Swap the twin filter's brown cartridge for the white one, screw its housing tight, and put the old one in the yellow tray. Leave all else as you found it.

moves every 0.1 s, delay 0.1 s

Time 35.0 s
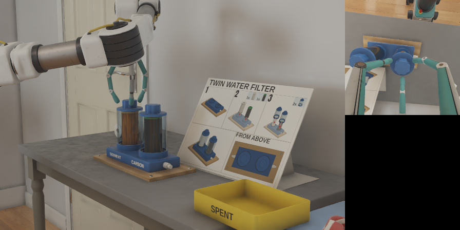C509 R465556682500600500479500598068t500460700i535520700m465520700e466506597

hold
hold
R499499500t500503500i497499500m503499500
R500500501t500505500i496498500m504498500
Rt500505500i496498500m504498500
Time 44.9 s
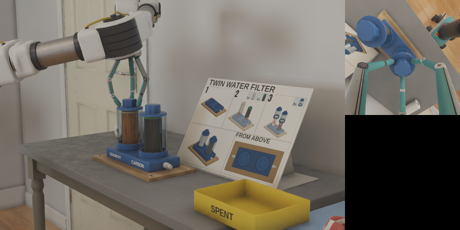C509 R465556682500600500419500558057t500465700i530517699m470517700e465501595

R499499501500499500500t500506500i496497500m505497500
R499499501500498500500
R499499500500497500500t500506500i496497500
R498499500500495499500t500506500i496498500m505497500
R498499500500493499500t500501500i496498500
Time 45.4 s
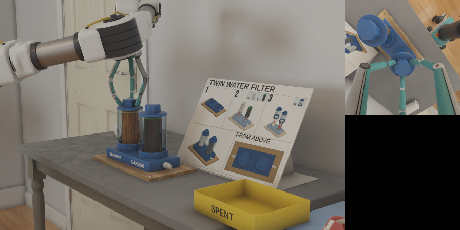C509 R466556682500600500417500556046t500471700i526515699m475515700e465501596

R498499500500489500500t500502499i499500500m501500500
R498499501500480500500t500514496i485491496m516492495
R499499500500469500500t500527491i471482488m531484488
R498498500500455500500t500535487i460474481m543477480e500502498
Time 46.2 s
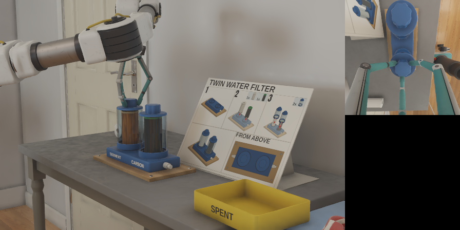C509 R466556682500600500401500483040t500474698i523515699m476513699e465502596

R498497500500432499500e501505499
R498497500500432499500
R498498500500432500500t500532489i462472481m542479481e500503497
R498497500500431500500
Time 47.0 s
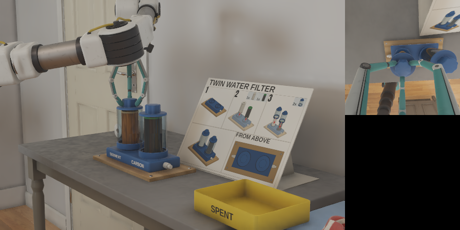C509 R465556682500600500514500401040t500474698i523515699m476513699e466505597

R499497500501432500500i463471481m543480481
R499497500501432500500
R499498500500432500500
R499498501500431500500e500502498
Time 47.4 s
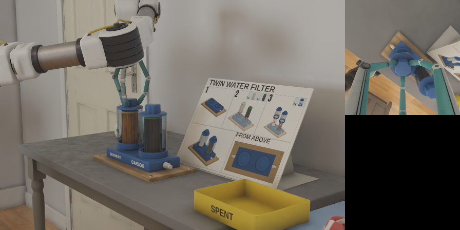C509 R465556682500600500584500446040t500474699i523514699m478514699e466507597

R499497501500431500500
R499497501500431500500
R499497501500432500500
R499497501500432500500i462472481m541478481
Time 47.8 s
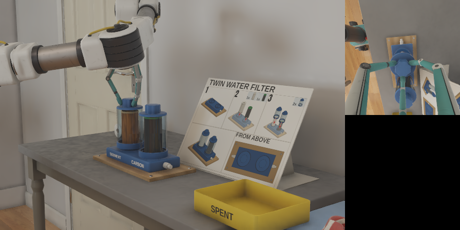C509 R465555682500600500599500511040t500474699i524514699m478514699e466507597

R499497501500432500500
R499498501500432500500e500502498
R498497502500435500500
R498497502500453500500
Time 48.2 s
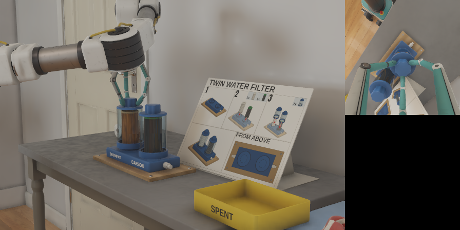C509 R466555682500600500564500577040t500474699i524514699m478514699e467509597

R498498502500473500500
hold
R498498501
hold
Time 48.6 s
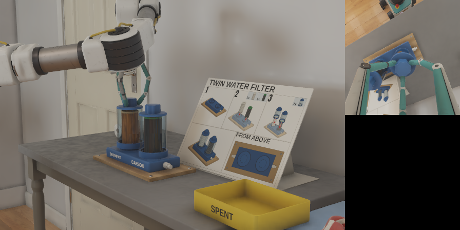C509 R466555682500600500536500593040t500474699i524514699m478514699e467509597

Rm540477481
R498498501500501500500t500517496i480485493m521488493
R498498501500502500500t500499500i500500501m500500501
R498498501500503500500i501500500m499501500
R498498501500504500500t500499500i501501500m499501500
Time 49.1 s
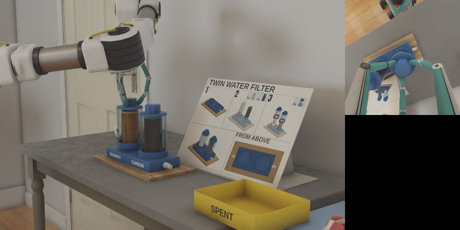C509 R466555682500600500536500593042t500473699i524514699m477514699e467509597

R498498501500506500500t500499499i501501499m499501499
R498498501500509500500t500498500i502501500m499501500
R498499500500516500500t500495500i504502500m495503500
R498499500500525500500t500494500i504502500
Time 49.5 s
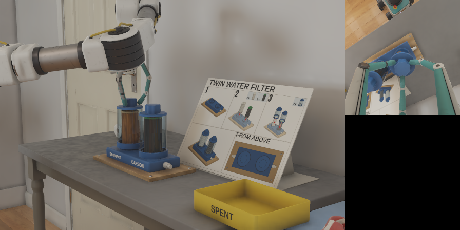C509 R466555682500600500542500591047t500470699i526515699m475515699e467509598

R498499500500538500500t500496500
R499499500500551500500t500499500i501501500
R499499500500560500500t500501501m499500500
R499499500500565500500e499497497
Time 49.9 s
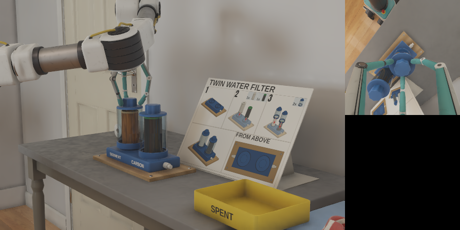C509 R465555682500600500578500563057t500465699i530517699m470518699e467509598

R498498500500567500500
R498498500500568500500
R498498500500568499500
R498499500500568499500e498495495
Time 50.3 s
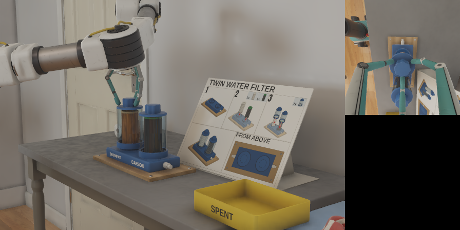C509 R465555682500600500600500492057t500465700i530517699m470518699e466507597

R499499500500568500500
R499499500500568500500
R499499500500568500500
R499499500500568500500
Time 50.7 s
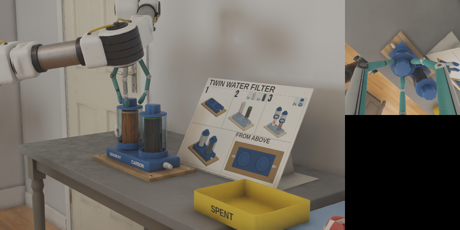C509 R465555682500600500566500425057t500465700i530517699m470518699e466506597

R498498500500568500500e499497497
R498498500500568499500
R498499500500568499500
R498499501500568500500
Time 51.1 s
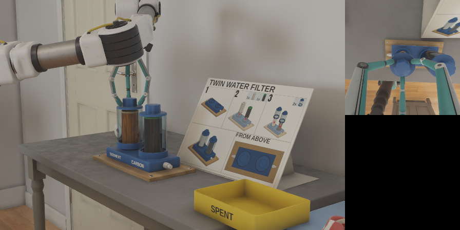C509 R466555682500600500505500400057t500465700i530517699m470518699e466505596

R498499500500568500500e499497498
R498498500500568500500
R499498500500568500500
R498499500500568500500
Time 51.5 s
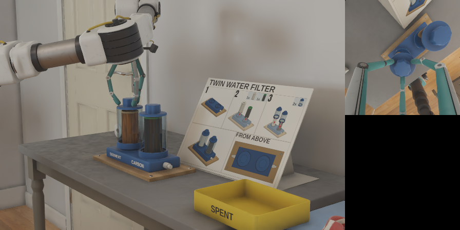C509 R465555682500600500434500425057t500465700i530517699m470518699e465504596

R499499500500569500500
R499499500500569500500
R499499501500568500500e498492496
R498499501500568500500
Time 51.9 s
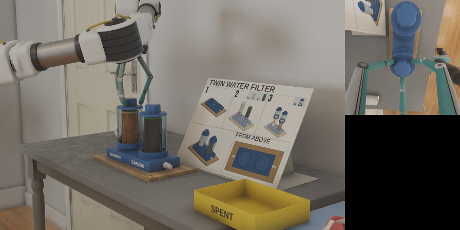C509 R465555682500600500400500492057t500465700i530517699m470518699e465503596

R498498500500556500500
R498498500500536500500
hold
hold
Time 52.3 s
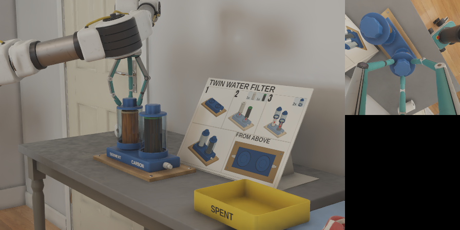C509 R465555682500600500416500554057t500465700i530517699m470518699e465501595

hold
hold
R498499500500499500500t500503500i498499500m502499500
R498499500500498500500t500506500i496498500m504497500
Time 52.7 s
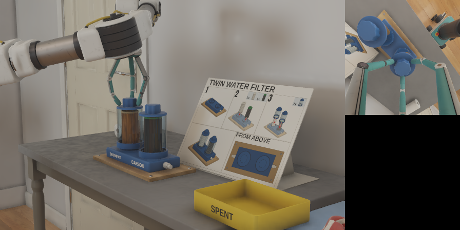C509 R466555682500600500419500558057t500465700i530517699m470518699e465501595

R498499500500497500500
R499499500500495500500t500506500i496498500m504497500
R499499500500493499500t500506500i496497500m504498500
R498499501500489499500t500501500i496497500m504498500
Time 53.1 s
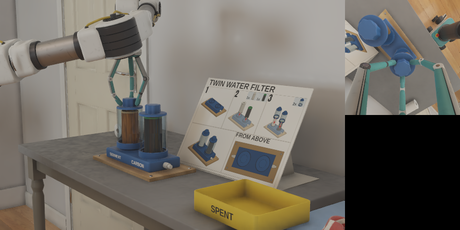C509 R466555682500600500416500555045t500472700i526515699m474514699e465501595

R498498501500480500500t500502499i499499500m502499500
R498499501500469500500t500515496i484490495m517491495
R499499501500455500500t500528491i470481488m531484488
R498498500500444500500t500536486i460474481m541478481
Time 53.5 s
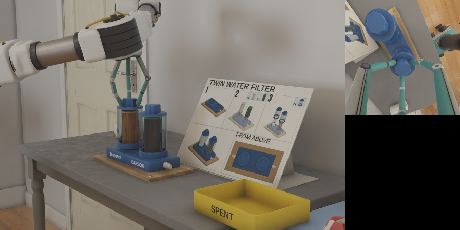C509 R466555682500600500406500533042t500473700i524515699m476513699e465501596

R498498500500437500500t500534487e501504500
R497498500500433500500
R497498500500432499500i462473482m541479482
R497497500500432499500i462472482
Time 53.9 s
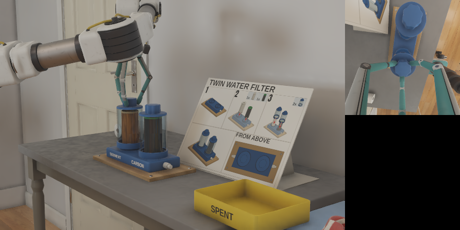C509 R466555682500600500407500464040t500475698i523516699m476512699e465503596

R497498500500432499500e500502499
R498498500500431500500
R498498499500431500500
R498498499500432500500
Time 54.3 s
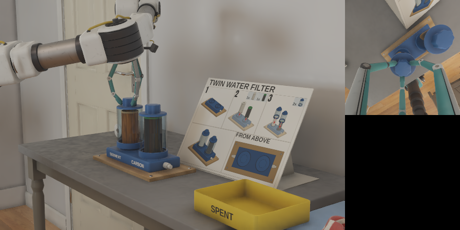C509 R465555682500600500467500406040t500475698i523516699m477513699e466504596

R499498499500432500500
R499498499500432499500i462471481m541480481
R499498500500432500500e500503497
R499498500501432500500
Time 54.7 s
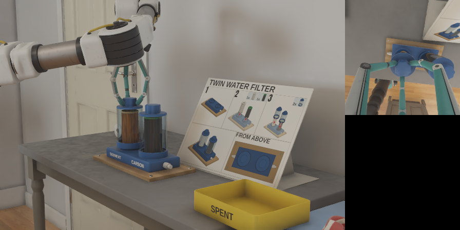C509 R465555682500600500533500406040t500475698i523515699m477513699e466505597

R500497500500432500500
R500498500501431500500
R500497500500431500500
R500497501500432500500
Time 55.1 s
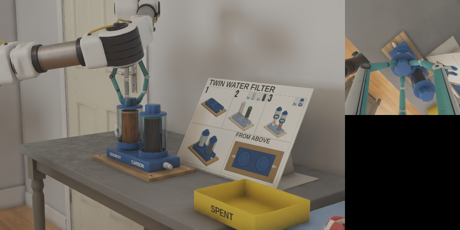C509 R465555682500600500589500455040t500475698i523515699m477513699e466506597

R500497501500432500500e500502498
R500497501500432500500
R499497501501432500500t500532489i463471481m541481482
R499498502500432500500
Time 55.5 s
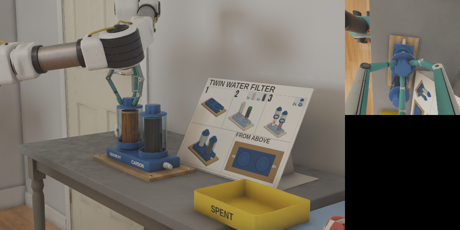C509 R465555682500600500595500530040t500474699i524515699m477513699e466507597

R499498502500432500500
R499497502500435500500
R498497502500453500500
R498498502500473500500
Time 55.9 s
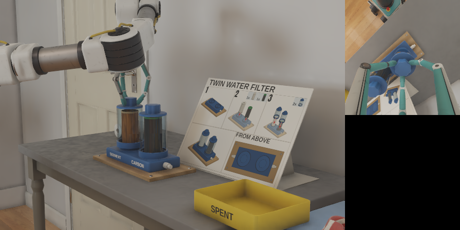C509 R466555682500600500550500587040t500474699i524514699m478513699e467509598

hold
hold
hold
hold
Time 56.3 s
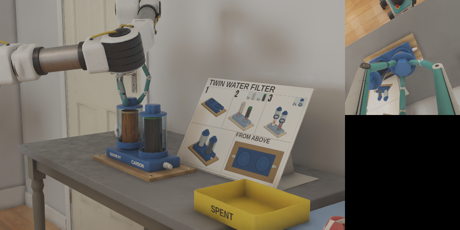C509 R466555682500600500536500593040t500474699i524514699m478513699e467510598

R498498502500502500500t500517495i480485493m521490493
R498498502500503500500t500501500i500500501m500500501
R498498502500504500500t500499500i501500500m499500500
R498498501500505500500t500499500i501501500m499501500e499497495
R498498501500507500500t500499499i501501499m499501499e499497496
